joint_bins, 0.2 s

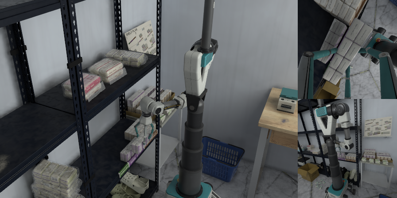R joints 11 4 -70 103 6 -101 -109, 312 109 810, 11 0 -99, -99 -1 -11, 68, tips 0 -40 200, 34 22 200, -34 22 200. Torso joints 533. Base. Camera -550 1659 2117, 41 -77 -49, -88 -47 0

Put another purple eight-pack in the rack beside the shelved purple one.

148 119 136 102 142 137 119 77 128 128 128 128 128 128 128 128 128 128 128 128 128
